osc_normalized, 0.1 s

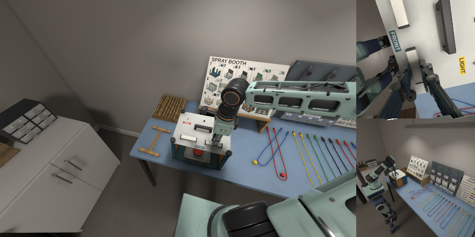R 340 77 217, 0 0 -100, 100 1 0, 20. Base. Head 15 49. Camera -4 156 732, 64 18 -75, 27 -96 0

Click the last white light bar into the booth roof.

[0.000, 0.000, 0.000, 0.000, 0.000, 0.000, 0.55, 0.000, 0.000, 0.000, 0.000, 0.000]
